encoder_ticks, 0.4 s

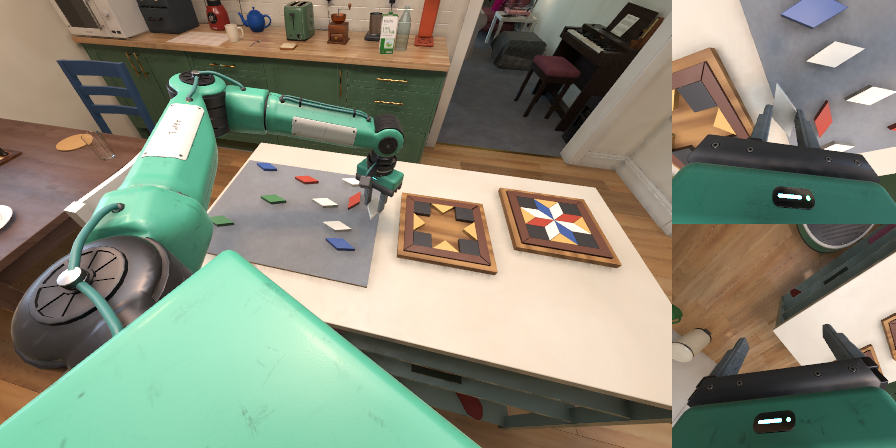R joints -6 119 12 111 119 -84 24, 458 -460 309, 0 0 -100, 0 100 0, 110. L joints 93 50 -103 104 90 -79 51, 576 266 81, -1 0 -100, 3 100 0, 33. Torso joints 639. Base. Head 38 49. Camera 116 47 577, 51 40 -76, 61 -79 0
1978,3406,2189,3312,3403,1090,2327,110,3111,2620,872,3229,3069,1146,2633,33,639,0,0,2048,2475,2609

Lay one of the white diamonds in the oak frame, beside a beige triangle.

1980,3407,2190,3312,3405,1088,2326,110,3100,2470,890,3153,3081,1142,2616,0,638,0,0,2048,2474,2609
